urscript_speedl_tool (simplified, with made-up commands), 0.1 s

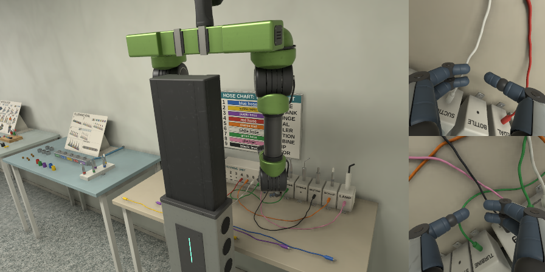R 267 801 1291, -12 97 19, -45 -23 86, 22, tips 0 -20 130, 12 18 130, -12 19 130. L -92 801 1531, 4 100 0, -99 4 15, 22, tips 0 20 129, 12 -19 131, -12 -19 130. Base. Camera 866, -3 33 94, 100 8 0

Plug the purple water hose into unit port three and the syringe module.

right: speedl(in_tool([-0.026, -0.210, -0.038, 0.00, -0.14, 0.69]), a=5)
right: rq_move(209)
right: set_thumb([0.000, 0.000, 0.000])
right: set_index([0.000, 0.000, 0.000])
right: set_middle([0.000, 0.000, 0.000])
left: speedl(in_tool([0.073, 0.071, 0.005, 0.05, -0.02, -0.73]), a=5)
left: rq_move(211)
left: set_thumb([0.000, 0.000, 0.000])
left: set_index([0.000, 0.000, 0.000])
left: set_middle([0.000, 0.000, 0.000])
set_base([0.000, 0.000, 0.00])
